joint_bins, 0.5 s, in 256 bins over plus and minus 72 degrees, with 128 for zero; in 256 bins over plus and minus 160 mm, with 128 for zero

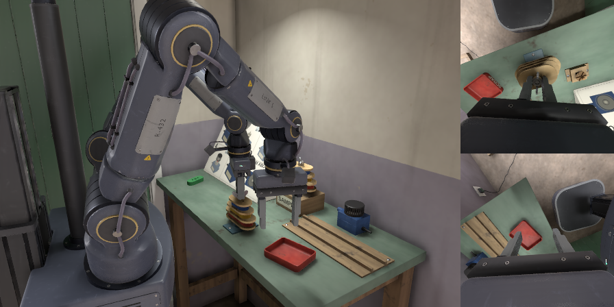R joints 4 19 14 113 -30 55 -50, 402 -199 152, 0 0 -100, -98 21 0, 64. L joints -30 35 -8 108 -20 46 25, 412 66 112, 1 0 -100, 22 97 0, 19. Torso joints 485. Base. Camera 68 -819 528, 32 90 -29, 94 -34 -2

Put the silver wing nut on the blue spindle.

128 128 128 128 128 128 128 150 137 128 140 127 119 131 84 134 128 128 128 128
